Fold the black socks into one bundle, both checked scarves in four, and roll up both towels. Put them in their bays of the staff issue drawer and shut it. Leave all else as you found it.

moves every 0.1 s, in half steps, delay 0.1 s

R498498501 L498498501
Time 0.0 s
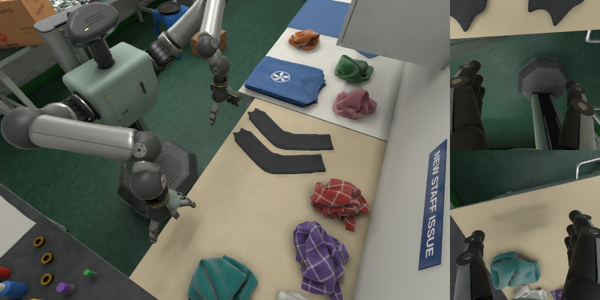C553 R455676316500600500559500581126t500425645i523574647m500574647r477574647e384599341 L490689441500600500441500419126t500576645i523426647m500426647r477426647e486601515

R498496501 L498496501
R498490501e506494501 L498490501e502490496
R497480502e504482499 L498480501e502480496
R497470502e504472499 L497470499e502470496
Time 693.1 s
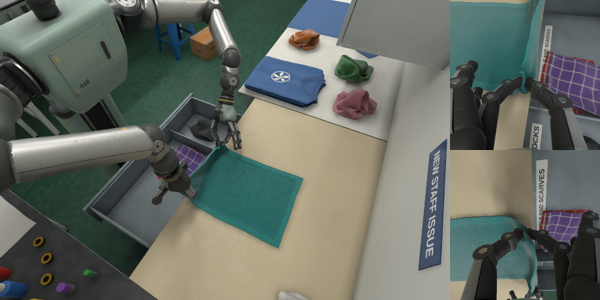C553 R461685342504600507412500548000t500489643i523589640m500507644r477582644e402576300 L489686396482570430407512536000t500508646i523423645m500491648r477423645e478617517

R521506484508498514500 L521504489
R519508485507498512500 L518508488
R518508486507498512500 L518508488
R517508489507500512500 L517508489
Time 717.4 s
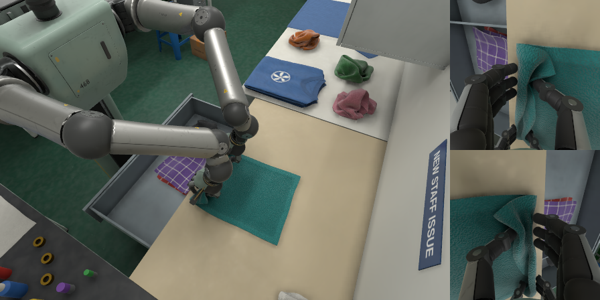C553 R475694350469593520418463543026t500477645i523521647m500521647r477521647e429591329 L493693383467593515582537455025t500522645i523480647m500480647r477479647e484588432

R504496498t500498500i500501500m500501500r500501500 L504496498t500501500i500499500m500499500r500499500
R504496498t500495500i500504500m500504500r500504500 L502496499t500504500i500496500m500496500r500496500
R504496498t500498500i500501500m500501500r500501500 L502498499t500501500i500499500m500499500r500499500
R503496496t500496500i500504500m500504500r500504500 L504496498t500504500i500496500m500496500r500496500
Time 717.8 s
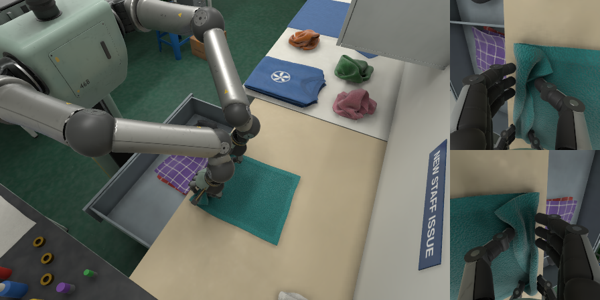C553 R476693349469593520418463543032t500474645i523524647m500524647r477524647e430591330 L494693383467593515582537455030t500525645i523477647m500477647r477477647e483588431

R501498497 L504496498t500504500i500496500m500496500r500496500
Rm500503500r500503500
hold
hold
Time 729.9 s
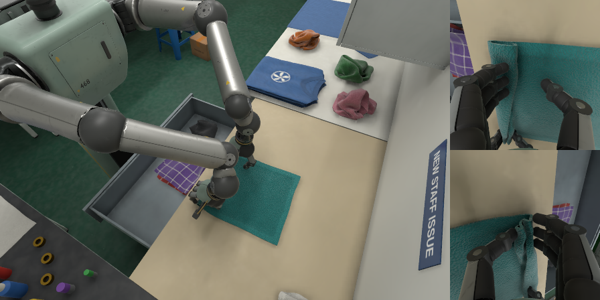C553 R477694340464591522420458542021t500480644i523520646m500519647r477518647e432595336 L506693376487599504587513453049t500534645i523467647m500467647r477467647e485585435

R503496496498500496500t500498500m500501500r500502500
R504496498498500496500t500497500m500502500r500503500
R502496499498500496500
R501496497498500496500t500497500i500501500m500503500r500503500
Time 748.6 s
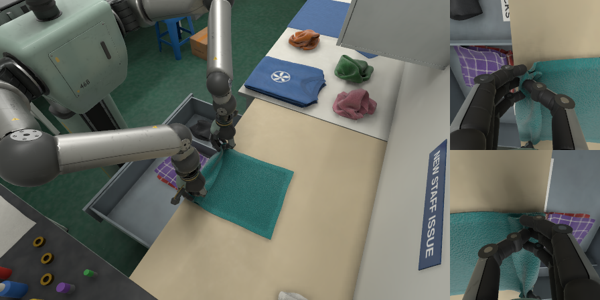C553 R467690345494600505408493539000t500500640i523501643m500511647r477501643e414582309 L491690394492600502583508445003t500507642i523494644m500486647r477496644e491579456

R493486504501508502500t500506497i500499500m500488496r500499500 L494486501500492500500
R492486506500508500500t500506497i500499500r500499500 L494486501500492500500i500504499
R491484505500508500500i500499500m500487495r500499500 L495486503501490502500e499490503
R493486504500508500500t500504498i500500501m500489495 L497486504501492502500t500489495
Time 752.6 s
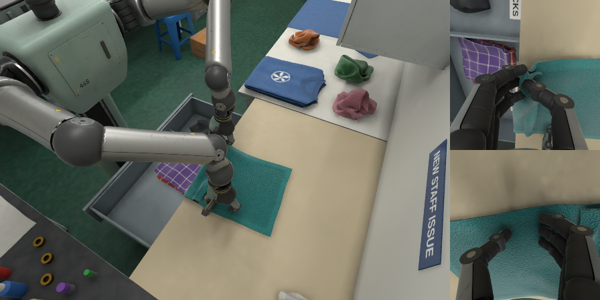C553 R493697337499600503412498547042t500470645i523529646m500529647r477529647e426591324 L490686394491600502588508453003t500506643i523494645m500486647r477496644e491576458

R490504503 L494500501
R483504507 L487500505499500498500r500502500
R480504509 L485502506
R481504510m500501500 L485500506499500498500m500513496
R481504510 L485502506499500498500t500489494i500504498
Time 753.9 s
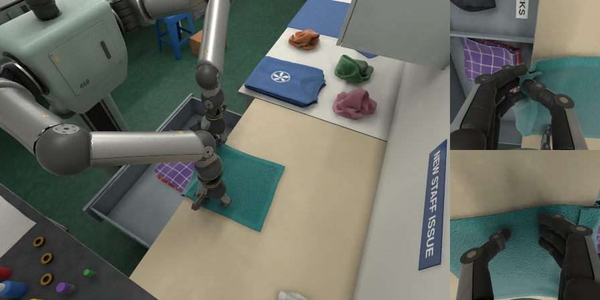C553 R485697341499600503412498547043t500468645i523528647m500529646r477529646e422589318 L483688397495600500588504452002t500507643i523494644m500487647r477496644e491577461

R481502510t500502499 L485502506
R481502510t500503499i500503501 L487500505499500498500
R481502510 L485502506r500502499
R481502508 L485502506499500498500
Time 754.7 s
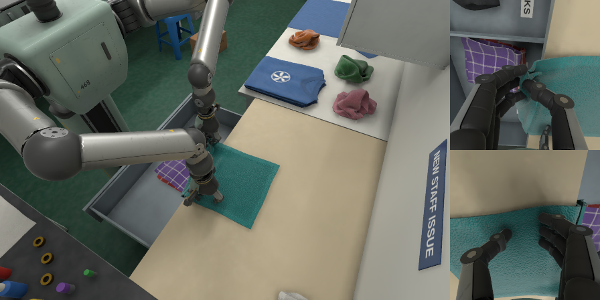C553 R478697345500600503412498547041t500470645i523529647m500530647r477529646e419587314 L477689399498600498588500452002t500507643i523494644m500487647r477497644e492578463

Rt500499500 L496500502
Le500494496
L498498501
hold
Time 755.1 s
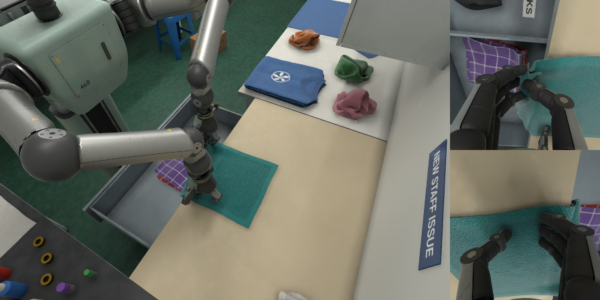C553 R477697345499600504412498547041t500470645i523530646m500529647r477529646e419587314 L476690400498600498588501452002t500507643i523494645m500487647r477497644e492578463

Rm500500499
Ri500501501
Li500504498
Ri500500501 Lt500493496i500500499m500509496r500497500
Lt500507500i500490501m500498498r500488502
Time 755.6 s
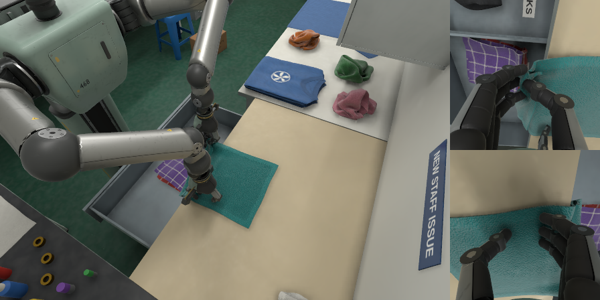C553 R477697345499600504412498547041t500470645i523530647m500529646r477529646e419587314 L476690400498600498588501452002t500507643i523495645m500487647r477497644e492578463

Lt500518502i500483502m500490499r500482503
Lt500520502i500482501m500488499r500482502
Lt500517502r500487501
Rt500499500 Lt500509500i500494500m500495500
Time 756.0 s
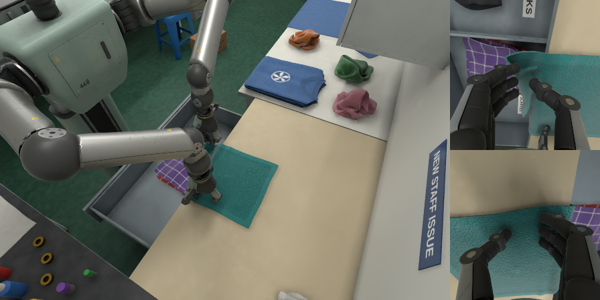C553 R477697345499600504412498547042t500470645i523530647m500529646r477529646e419587314 L476689400498600498588500452022t500519644i523481646m500480646r477482646e492578463

Rt500499501
Lt500501500
Ri500500499
hold
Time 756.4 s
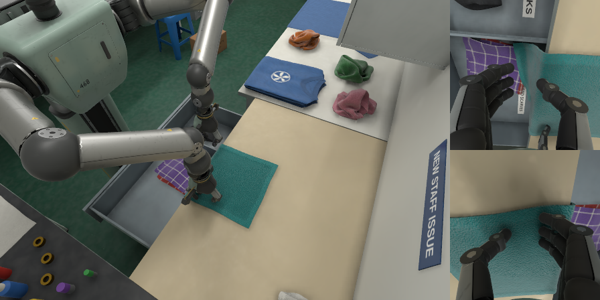C553 R477697346499600504412498547042t500469645i523530647m500529646r477529646e419587314 L476689400498600498588500452035t500527645i523475646m500475646r477475647e492578463

R497500499t500499500
R497498499i500499500 L498498501
hold
L498496501
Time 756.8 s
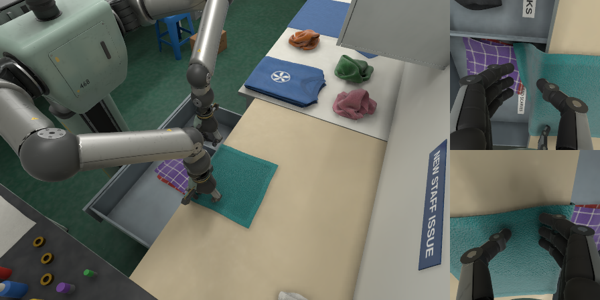C553 R477697345499600504412498547042t500469645i523529646m500529646r477529646e419587314 L476689400498600498588500452035t500527645i523475646m500475646r477475647e492578463

R497496499
R499494498t500498499i500501500m500501500r500501500 L498496501t500501500i500498500m500498500r500498500
R502490499t500494499i500505500m500505500r500504500 L500490500t500505500i500495500m500495500r500495500
R504486500t500495500r500505500 L502482499t500508500i500491500m500491500r500492500
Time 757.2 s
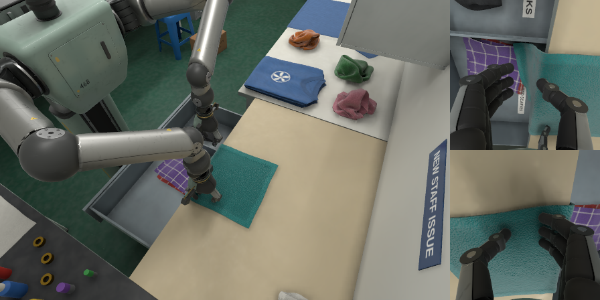C553 R477696345499600504412498547043t500468645i523529646m500529646r477530646e419587314 L476689400498600498588500452036t500528645i523474646m500474646r477474647e492577463

R508478498t500497500r500504500 L506474499
R512474496 L508468498
R513476495 L512470496
R515480494 L513476495
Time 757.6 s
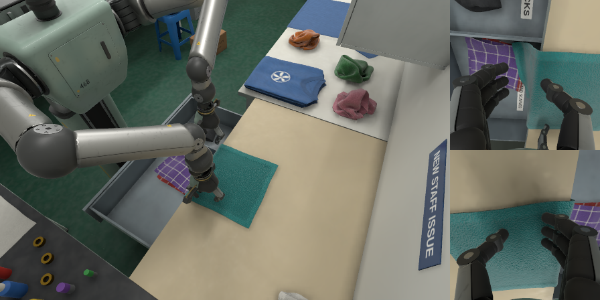C553 R480692344499600504412498547051t500465645i523534646m500533646r477534646e419585314 L478683399498600498588500452051t500535645i523466646m500466646r477467647e491574464

R514486492 L515486494
R514492492 L519494492
R514496492 L522500490
R514498492 L526502489
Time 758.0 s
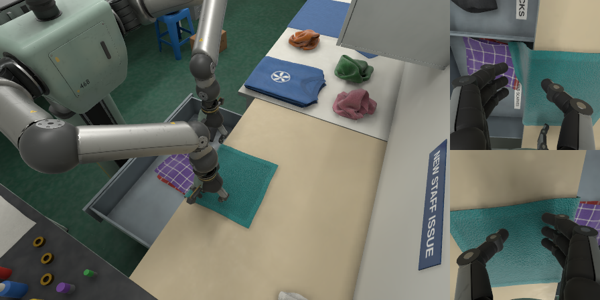C553 R483689343500600503412498547051t500465645i523534646m500534646r477534646e420583316 L482681398498600498588500452052t500535645i523466646m500466646r477467647e491573465

R514498492 L529500487
R514496492 L531500486
R514496492 L534502484
R514496492 L538502482
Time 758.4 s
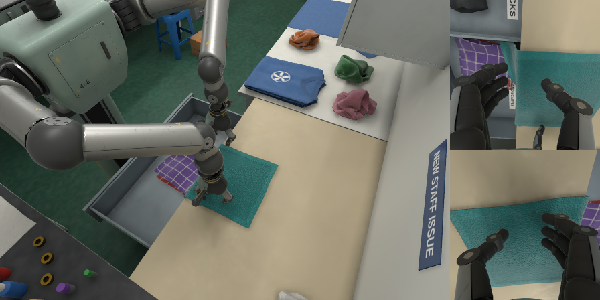C553 R487689341500600504412498547051t500465645i523534646m500534646r477534646e422584318 L489681395498600498588501452052t500535645i523466646m500466646r477466647e491574462

R516498492 L539502479
R516498492 L540502481e497502472
R516498492 L540502481
R516496492 L540502481
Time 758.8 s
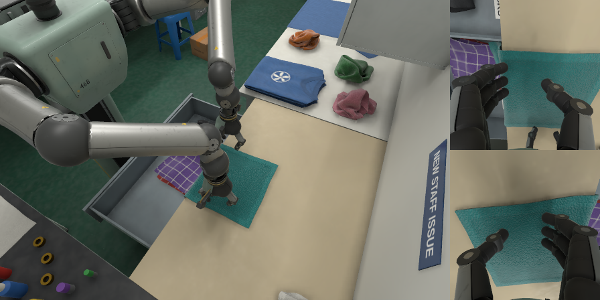C553 R491689339500600504412498547051t500465645i523534646m500534646r477534646e424585321 L498682390498600498588501452052t500535645i523466646m500466646r477466647e490574458

R516498492 L537504480
R516498492 L536504483
R516500492 L534504484
R514500492 L533504485
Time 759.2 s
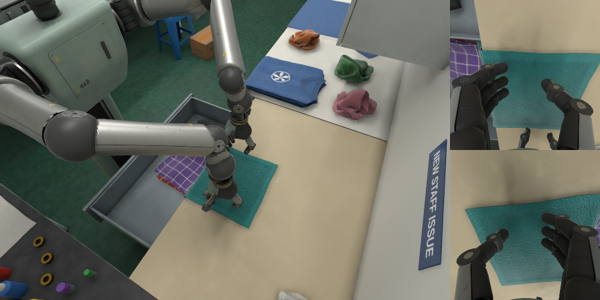C553 R495688337500600503412498547051t500465645i523534646m500534646r477534646e426586324 L507683386498600498588501452052t500535645i523466646m500466646r477466647e490576453

R514500492 L533506485
R514502492 L533508485
R514504492498500501500 L533510485500498500500
R516504492 L534510484
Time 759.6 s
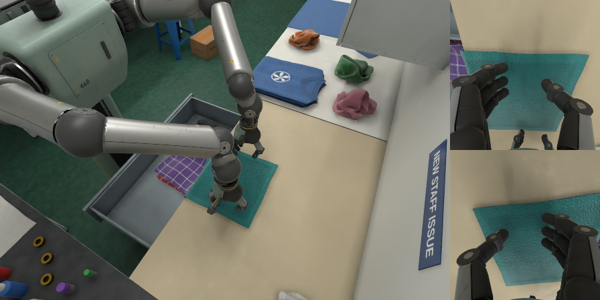C553 R499689335500600503412498547051t500465645i523534646m500534646r477534646e428588328 L515685383498600498588501452052t500535645i523466646m500466646r477466647e489579447

R516504492 L534510484500500500500
R514506492 L532510483e490534460
R513506491 L532512483e490542460
R514506492 L531514486500500500500e482546453
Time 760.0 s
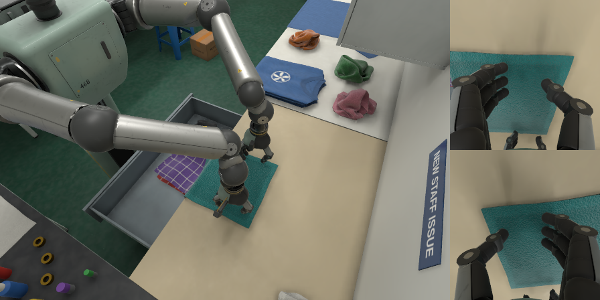C553 R503690333499600503412498547051t500465645i523534646m500534646r477534646e431591333 L523688379498600498588501453052t500535645i523466646m500466646r477466647e487584440

R514508492500502500500 L534514487e477546449
R514508492 L531514486500500500500
R508502494 L519508490
L504502495
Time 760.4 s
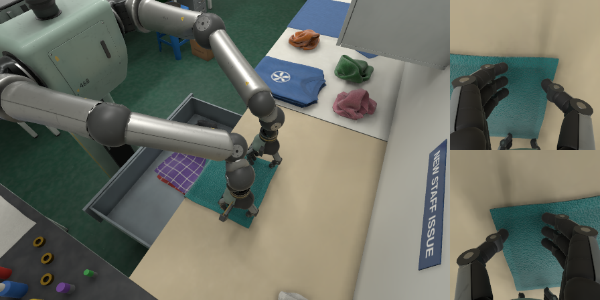C553 R508692331499600503412498547051t500465645i523534646m500534646r477534646e434596341 L530691375497600498588502452052t500535645i523466646m500466646r477466647e484592431

R494498501
hold
hold
hold
R494498501
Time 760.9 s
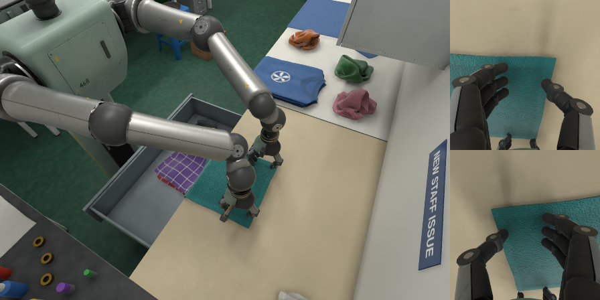C553 R508692331499600503412498547051t500465645i523534646m500534646r477534646e434597342 L531691375497600498588502452052t500535645i523466646m500466646r477466647e483594429

R490496503 L493498504
hold
hold
hold
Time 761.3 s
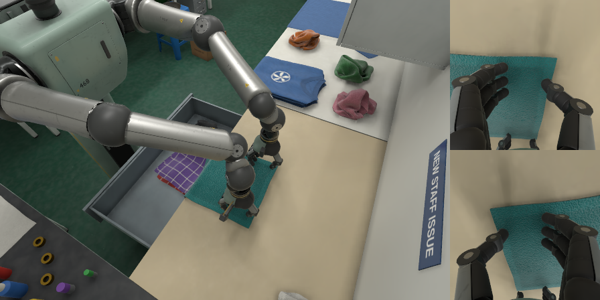C553 R507692332499600503412498547051t500465645i523534646m500534646r477534646e434596341 L530691375497600498588502452052t500535645i523466646m500466646r477466647e483593429

R493504499 L496502502
R494508501 L495508503
R494510501 L495510503
R494510501t500499500 L496510502t500501500r500499500
R492510502 L496510502
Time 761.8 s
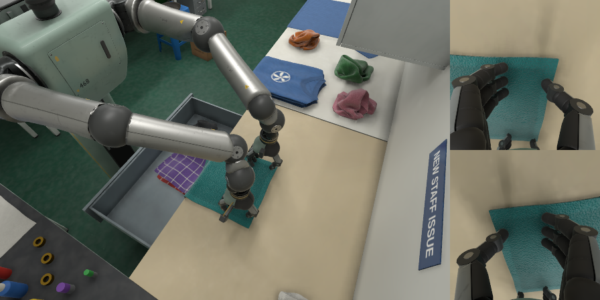C553 R507694331499600503412498547051t500465645i523534646m500534646r477534646e434598341 L530693375497600498588502452052t500535645i523466646m500466646r477466647e483594429

R492510502 L495510503
R494510501 L495510503
R494510501 L496510505
L495506503501500502500
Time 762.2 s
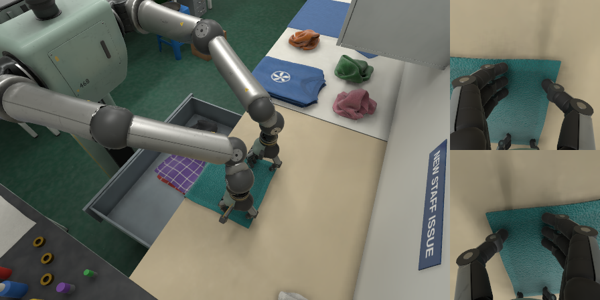C553 R507696332499600503412498547052t500464645i523534646m500534646r477534646e434599342 L530696375497600498588502453052t500536645i523466646m500466646r477466647e483596429

Rm500501500 L496502502
Ri500501501
hold
Rr500501500
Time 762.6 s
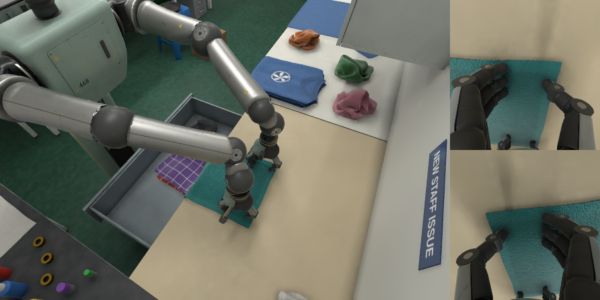C553 R507696332500600503412498547052t500464645i523534646m500534646r477534646e434600342 L530696375497600499588502453052t500536645i523466646m500466646r477466647e482597427

R496504500m500501501 L496498502500500500500
R497500499t500500501 L498496501i500500501
R499498498 L500494500
R499496498i500499500m500499500r500499500 L500494500t500499500i500501500m500501500r500501500
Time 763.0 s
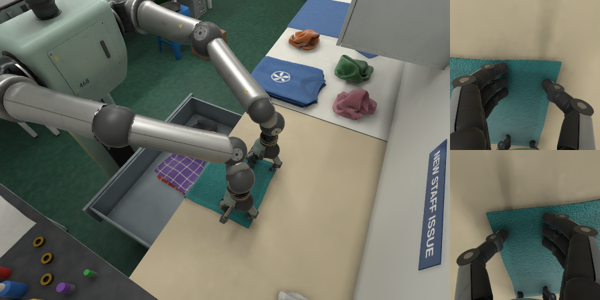C553 R507696331499600503412498547052t500465645i523535647m500535647r477535646e435600343 L530696375497600498588502453052t500536645i523465647m500466646r477466647e482597428

R499496498t500503500i500498500m500498500r500498500 L500494500499500498500t500497500i500502499r500502500
R501498497t500506499i500496499m500496499r500496500 L500496500t500493499i500504499m500503500r500504500
R501500497t500507498i500495499m500495499 L500498500t500490498i500505499m500505499r500505499
R502500499t500505499r500497500 L500500500t500501500i500500501m500501500r500501500
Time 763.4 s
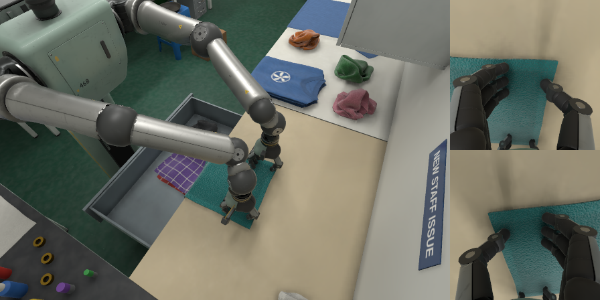C553 R509696331499600503412498547047t500468645i523533646m500533647r477533646e435601345 L531696374497600498588502453047t500532644i523468646m500467646r477468647e481597427

Rr500498500 L498500501i500499501r500499500
R496502500t500501500i500498500r500498500 L496502502m500498501
R494504501 L496502502t500503501i500499500
Rt500499501
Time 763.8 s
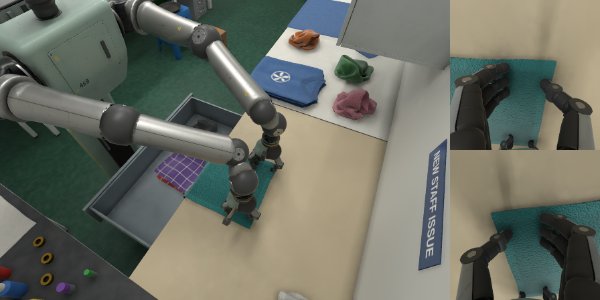C553 R510696330499600503412498547041t500472644i523531646m500530646r477531646e435603347 L532696374497600498588502452048t500533644i523468647m500468646r477468646e481598426

hold
R494498501 L496498502
hold
hold
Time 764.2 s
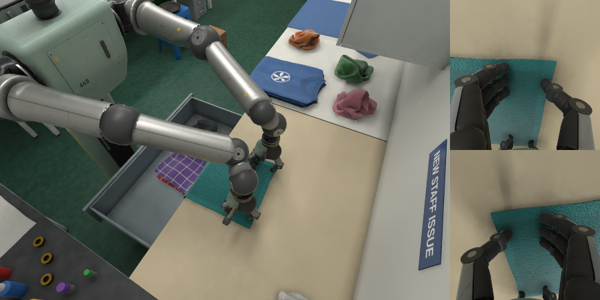C553 R509696330499600503412498547041t500471645i523530646m500530646r477531646e435603347 L532696374497600498588502452049t500534645i523468647m500467647r477468646e480599425

Lt500501500
hold
Rt500501500i500498500m500498500r500498500 Lt500499500i500501500m500501500r500501500
Rt500507498i500495500m500495500r500495499 Lt500496500i500505500m500504500r500504500
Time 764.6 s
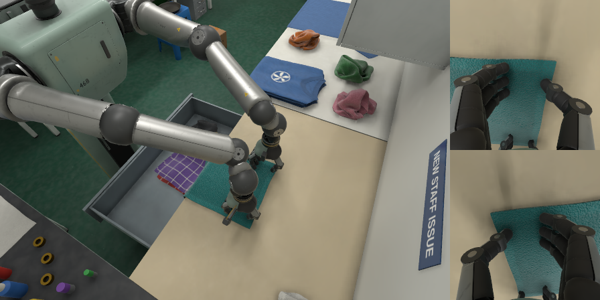C553 R509696330499600503412498547041t500471645i523530646m500530646r477531646e435603347 L532696374497600498588502452049t500534645i523468647m500467647r477468646e480599425

Rt500516495i500490498m500490498r500490498 Lt500495500m500505500
Rt500523491i500486497m500487497r500486497 Lt500495500i500505500m500505500r500504500
Rt500520492i500487497m500487497r500487497 Lt500495500i500505500m500505500r500504500
Rt500515495i500489498m500490498r500490498 Lt500495500i500505500m500505500r500504500
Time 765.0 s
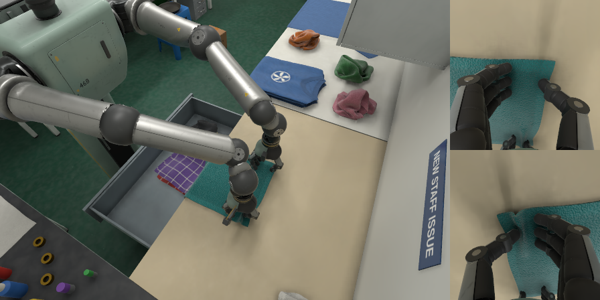C553 R509696330499600503412498547015t500487639i523520644m500519644r477520644e435603347 L532696374497600498588502452040t500530645i523472647m500472647r477472646e480598425

Rt500509498i500492499m500492499r500492499 Lt500495500i500505500m500505500r500504500
Rt500506499i500493499m500493499r500494499 Lt500495500i500506500m500505500r500504500
Rt500507499i500494500m500492499r500494500 Lt500495500i500506500m500505500r500504500
Rt500508497i500495499m500491498r500495499 Lt500495500i500506500m500505500r500504500
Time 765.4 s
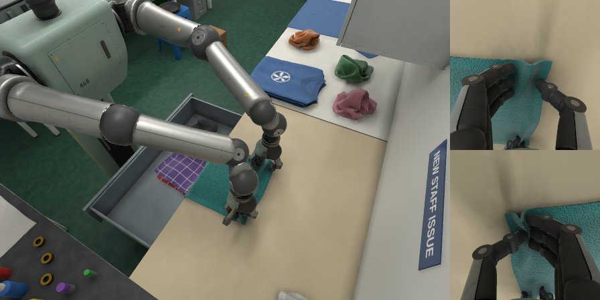C553 R510696330499600503412498547001t500495638i523510643m500514644r477511643e435603347 L532696374497600498588502453029t500524645i523477647m500477647r477477646e480598425

Ri500495500m500490498r500495500 Lt500495500i500506499m500505500r500504500
Rt500509496i500495499m500489497r500495499 Lt500495500i500506499m500505500r500504500
Rt500510496m500488497 Lt500495500i500506500m500505500r500504500
Ri500496499r500496499 Lt500495500i500505500m500505500r500504500
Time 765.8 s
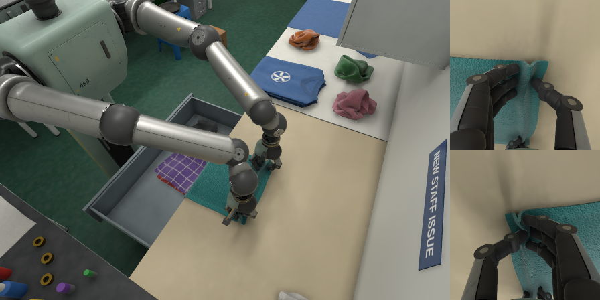C553 R510696330499600503412498547000t500496639i523506643m500514645r477506643e435603347 L532696374497600498588502453019t500519645i523483646m500483647r477481646e480598425

Rt500511495i500496499m500487496 Lt500495500i500505500m500505500r500504500
Rt500512494i500496499r500496499 Lt500495500i500506500m500505500r500504500
Ri500496499m500486495 Lt500495500m500506500r500504500
Ri500496499r500496499 Lt500495500i500506500m500506500r500504500
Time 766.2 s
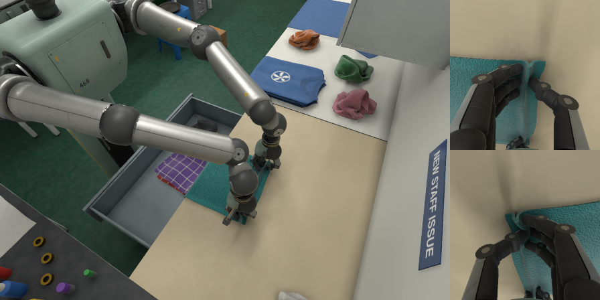C553 R510696330499600503412498547000t500496640i523504643m500514646r477504643e435603347 L532696374497600498588502452009t500514645i523489647m500488647r477486646e480598425

Rt500512494m500485495 Lt500495500i500506499m500506499r500504500
Ri500496498 Lt500494499i500506499m500507499r500504500
Rt500513493i500496498r500496499 Lt500494499i500506499m500508499r500505500
Rm500484495 Lt500498499i500505500m500503499r500505500
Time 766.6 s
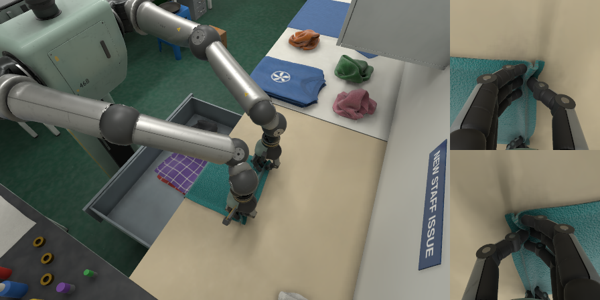C553 R509696330499600503412498547000t500497641i523504643m500514647r477504643e435603347 L532696374497600498588502452004t500512646i523494647m500490648r477490647e480598425

Ri500495498 Li500505500r500505500
Rr500496498 Lr500505500
Rt500514492m500484494 Lr500506499
Rr500496498 Lr500507499
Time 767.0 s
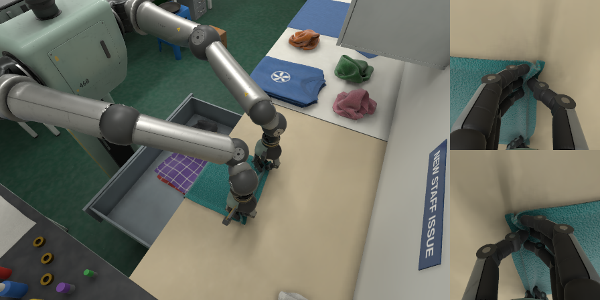C553 R509696330499600503412498547000t500496641i523503643m500514647r477503643e435603347 L532696374497600498588502452005t500513646i523498647m500490648r477494647e480598425

Lt500493497i500504498m500506498r500504498
Lt500486494i500507497m500509496r500506497
Lt500481491i500510495m500513495r500508495
hold
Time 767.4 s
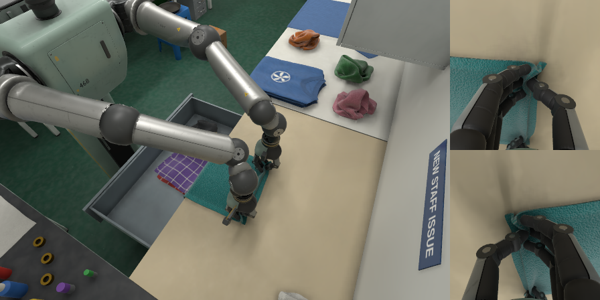C553 R509696330499600503412498547000t500496641i523502643m500514647r477503643e435603347 L532696374497600498588502452003t500511645i523500646m500491648r477497646e480598425

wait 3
Rt500511494i500499499m500486495r500498499
Rt500498500i500507502m500495498r500507502
Rt500485503i500516503m500504499r500515503
R494500501499500498500t500481504i500517504m500507500r500517503
Rt500481504i500513502m500509500r500514502
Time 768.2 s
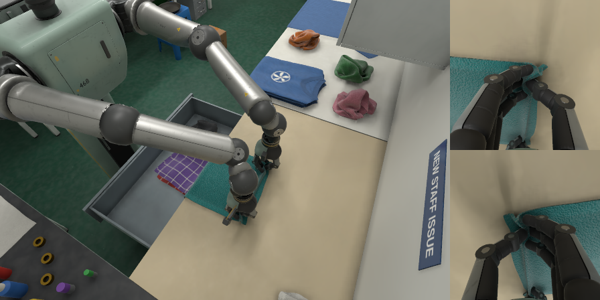C553 R509696330499600503412498547003t500493642i523508644m500514647r477509645e435603347 L532696374497600498588502452003t500511645i523503645m500490648r477499645e480598425

R492498502i500509501m500508500
Rt500491501i500507501m500506500r500506501
R492500502501500497500i500506501m500504500
Rt500495501
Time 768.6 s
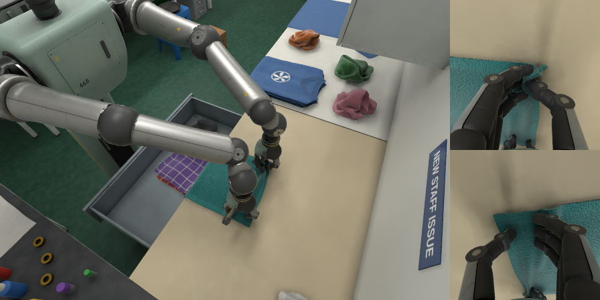C553 R509696330500600502412499547027t500477645i523521646m500522646r477521646e435602346 L532696374497600498588502452003t500510645i523503645m500490648r477500644e480598425

Rt500498500m500503500r500501500
Rt500505499i500499500m500499500r500498499
Rt500511497i500496499m500496499r500495498
Rt500515495i500493498m500493498r500493498
